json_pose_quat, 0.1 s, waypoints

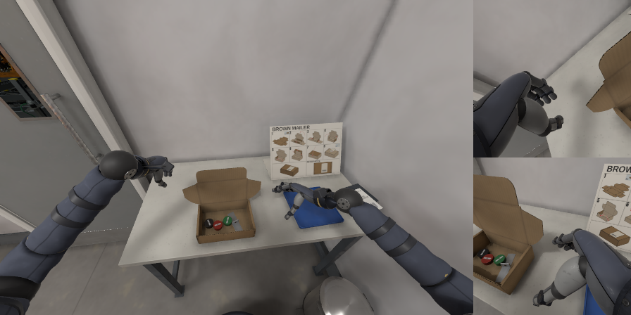R 471 -234 928, 3 62 -79, 99 7 9, 96, tips 15 -12 122, 21 105 125, 4 106 125, -12 107 122, -28 105 102. L 567 191 1022, 11 -2 -99, -98 14 -11, 32, tips 15 -23 124, 21 -70 125, 4 -70 125, -12 -71 121, -27 -73 109. Base. Camera 135 -12 1456, 76 -11 -64, -14 -99 0
{"right": {"position": [0.471, -0.234, 0.928], "rotation": [0.209, -0.635, -0.700, -0.251], "gripper": 0.096, "thumb": [0.015, -0.012, 0.122], "index": [0.021, 0.105, 0.125], "middle": [0.004, 0.106, 0.125], "ring": [-0.012, 0.107, 0.122], "little": [-0.028, 0.105, 0.102]}, "left": {"position": [0.567, 0.191, 1.022], "rotation": [0.036, -0.656, 0.753, -0.042], "gripper": 0.032, "thumb": [0.015, -0.023, 0.124], "index": [0.021, -0.070, 0.125], "middle": [0.004, -0.070, 0.125], "ring": [-0.012, -0.071, 0.121], "little": [-0.027, -0.073, 0.109]}, "base": [0.000, 0.000, 0.000]}

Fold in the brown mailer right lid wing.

{"right": {"position": [0.482, -0.230, 0.933], "gripper": 0.095, "thumb": [0.015, -0.006, 0.124], "index": [0.021, 0.102, 0.126], "middle": [0.004, 0.103, 0.125], "ring": [-0.012, 0.104, 0.122], "little": [-0.028, 0.103, 0.103]}, "left": {"position": [0.565, 0.177, 1.022]}}
